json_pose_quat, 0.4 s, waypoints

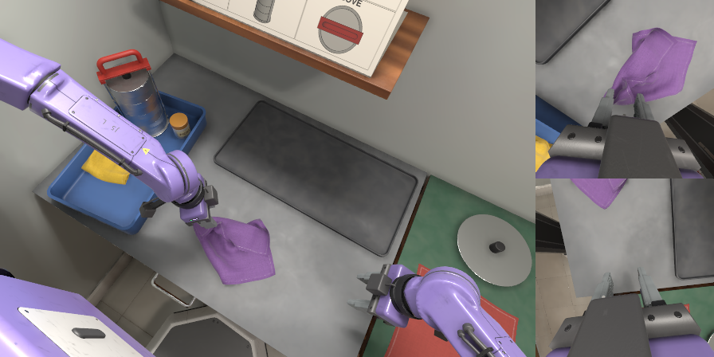R 408 -217 123, -3 34 -94, 100 9 0, 46. L 375 154 92, 12 -15 -98, -73 -69 2, 38. Base. Camera 219 -79 798, 40 22 -89, 55 -84 4
{"right": {"position": [0.408, -0.217, 0.123], "rotation": [0.131, -0.664, -0.727, -0.118], "gripper": 0.046}, "left": {"position": [0.375, 0.154, 0.092], "rotation": [0.045, 0.914, -0.394, 0.083], "gripper": 0.038}, "base": [0.000, 0.000, 0.000]}

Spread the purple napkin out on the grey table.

{"left": {"position": [0.385, 0.102, 0.094], "rotation": [0.008, 0.990, -0.136, 0.048]}}
